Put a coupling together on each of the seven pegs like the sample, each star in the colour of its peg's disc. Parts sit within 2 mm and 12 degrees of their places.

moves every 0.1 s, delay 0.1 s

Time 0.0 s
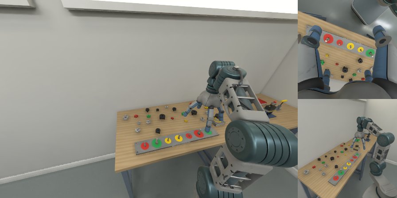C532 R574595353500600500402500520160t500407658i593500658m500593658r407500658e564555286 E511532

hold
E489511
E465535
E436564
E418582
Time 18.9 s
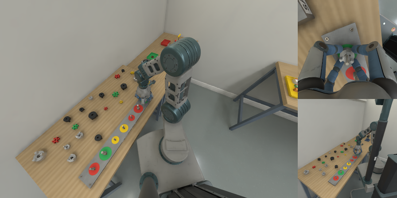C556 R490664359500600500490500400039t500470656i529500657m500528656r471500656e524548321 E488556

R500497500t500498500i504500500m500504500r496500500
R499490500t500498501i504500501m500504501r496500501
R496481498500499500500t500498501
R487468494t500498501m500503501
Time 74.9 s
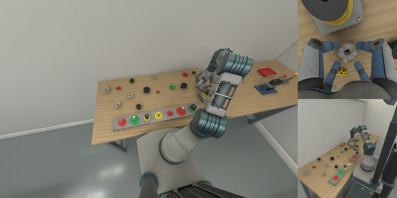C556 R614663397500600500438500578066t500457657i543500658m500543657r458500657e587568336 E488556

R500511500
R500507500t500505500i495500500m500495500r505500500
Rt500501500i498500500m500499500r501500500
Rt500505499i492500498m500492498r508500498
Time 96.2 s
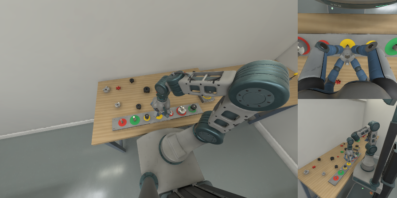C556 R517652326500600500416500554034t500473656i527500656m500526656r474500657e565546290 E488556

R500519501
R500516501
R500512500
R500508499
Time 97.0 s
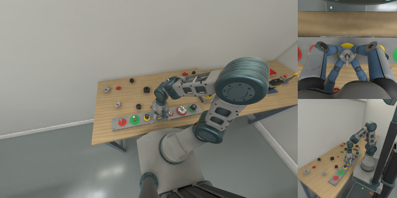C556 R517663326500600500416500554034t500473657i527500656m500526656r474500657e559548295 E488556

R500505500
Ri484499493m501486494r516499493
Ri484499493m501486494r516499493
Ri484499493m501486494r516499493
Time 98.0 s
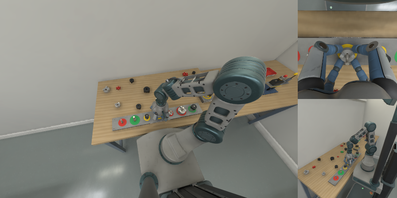C556 R517664326500600500416500554039t500470657i530500657m500529656r471500657e558548296 E488556

R500497500i503500500r496500500
R500490500t500498500i502500500m500503500r497500500
R500482501i502500501m500503501
R504471504t500499501r498500501
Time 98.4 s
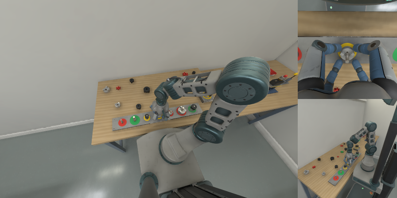C556 R517661326500600500416500554047t500466657i533500657m500533656r467500657e559548295 E488556

R510465509t500499501
R519473516i501500500
R527485524m500501500
R536495533
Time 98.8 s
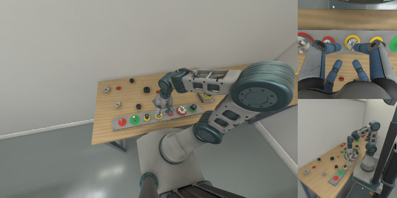C556 R523649332500600500416500554050t500465658i535500658m500534657r465500658e567546290 E488556

R542499538500499499500
R546500540
R546500541
R546500541501499500500
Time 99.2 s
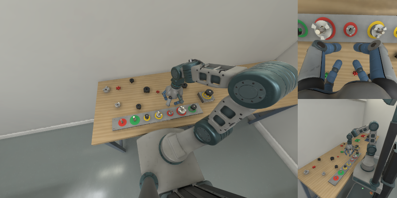C556 R538648345500600499415500553051t500465658i535500658m500535657r465500658e568547291 E488556

R546501541
R546501541501499499500e505509525
R546501541e508513528
R546500541e510513529
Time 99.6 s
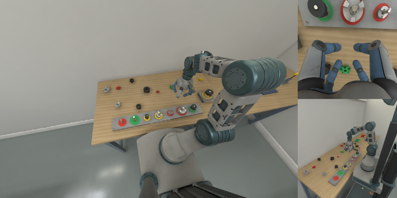C556 R560648365500600499415500552051t500465658i535500658m500535657r465500658e569549301 E488556

R546500542501499500500e511512533
R545501542e512513535
R545501542501499499500e514517534
R546501541e515519536
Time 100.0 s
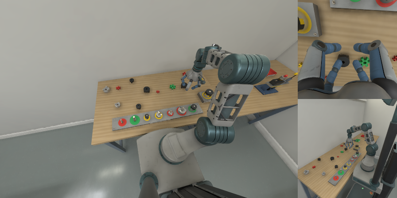C556 R580648382499600499414500551051t500465658i535500658m500535657r465500658e574554314 E488556

R546501541501499499500e516522537
R545501543
R545501542
R545501542501499499500
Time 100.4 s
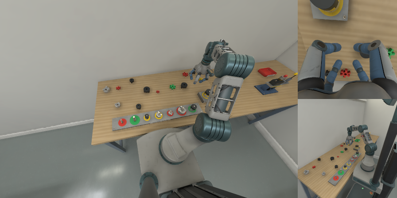C556 R599648400500600499413500550051t500465658i535500658m500535657r465500658e581564330 E488556

R543502541
R538508537
R531514530
R521516521
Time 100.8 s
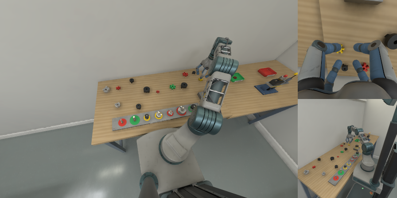C556 R617650415500600499413500549051t500465658i535500658m500535657r465500658e587579348 E488556

R512515514
R505509507500499500500
hold
R500500501
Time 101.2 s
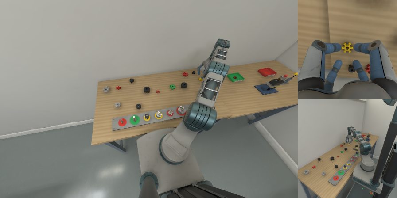C556 R622655420500600499412500548051t500465658i535500658m500535657r465500658e589591356 E488556

R500499501501500499500
hold
hold
R500508499
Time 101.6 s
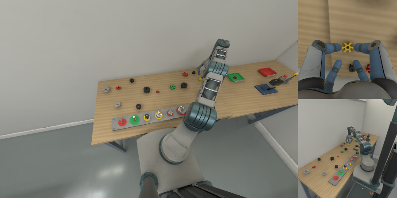C556 R622655420500600500412500548051t500465658i535500658m500535657r465500658e589591356 E488556

R500516499
R500520499
R499520500
R500518500
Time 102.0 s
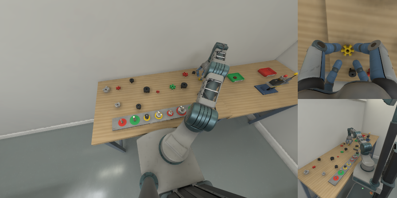C556 R622661420500600500412500548051t500465658i535500658m500535657r465500658e589592355 E488556

R500515500t500506500i495500500m500496500r506500500
R500510500
R499507500t500506500i495500500m500496501r506500500
Ri496500500m500496501
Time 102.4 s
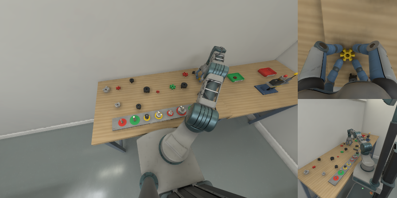C556 R622667420500600500412500548043t500470658i531500658m500532657r470500658e590593356 E488556

Rt500503499i496500499m500497499r505500499
Rt500501500i498500500m500497500r501500500
Rr501500500
Rt500504499i494500498m500494498r506500498
Rt500507497i489500496m500489496r512500495
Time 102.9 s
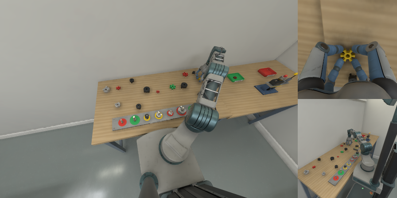C556 R622667420500600500412500548036t500473657i528500657m500529657r473500658e590593356 E488556

Rt500509496i485500494m500486494r515500494
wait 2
R501498500i487500495
R500493499
R496486496e501492495
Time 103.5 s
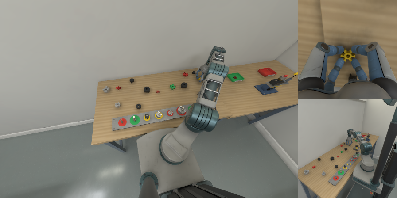C556 R622667420500600500412500548034t500475657i527500657m500528657r474500657e590593356 E488556

R490479491
R482469483
R473463476
R464470468500501501500
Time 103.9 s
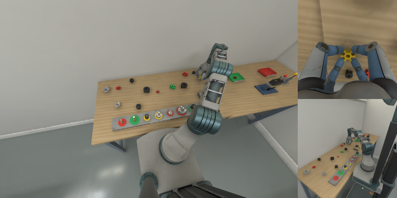C556 R618658416501600500412500548034t500475657i528500657m500528657r474500657e589585350 E488556

R458483462
R455493459499501501500
R453498458
R453500458499501500500
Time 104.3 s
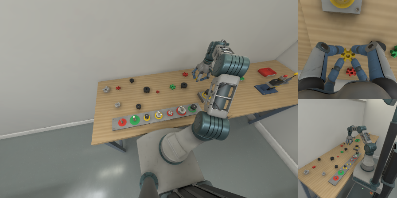C556 R601650401501600501413500549034t500475657i528500657m500528657r474500657e582566334 E488556

R454500459
R454500459499501501500
R454500459
R454500459499501501500e488487465
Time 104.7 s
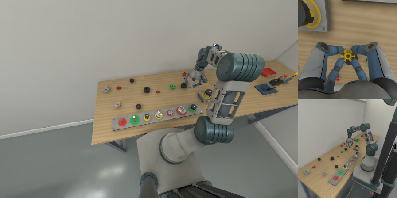C556 R582650384501600501414500550034t500475657i528500657m500528657r474500657e575555317 E488556

R454500459
R454500458499501501500
R453500459
R453500459
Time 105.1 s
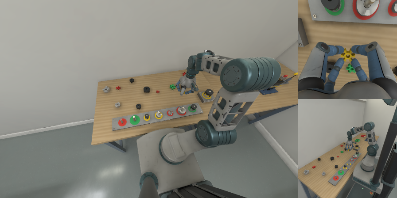C556 R562650366501600501414500552034t500475657i528500657m500528657r474500657e570550303 E488556

R454500459499501501500
R454500459
R453500460
R453500460499501500500
